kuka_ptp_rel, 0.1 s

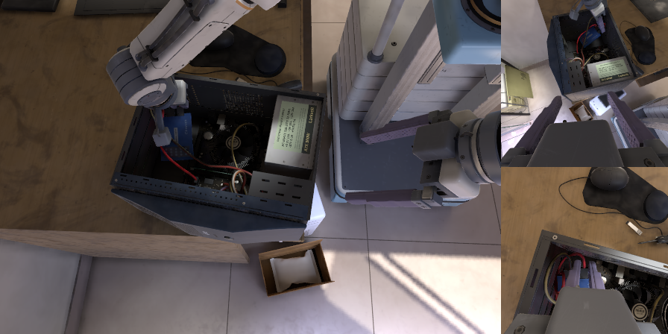R joints 73 69 58 -25 59 119, 357 -741 102, -37 -3 -93, -4 100 -2, 13. L joints -56 53 59 37 50 -71, 560 -418 293, -17 -56 -81, -96 29 0, 80. Torso joints 816. Camera 721 -540 728, -34 -6 -94, -5 100 -5

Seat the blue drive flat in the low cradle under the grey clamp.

R: PTP_REL {A1 0.51, A2 -0.02, A3 0.17, A4 1.45, A5 -0.41, A6 1.18}
R: GRIP(0.0)
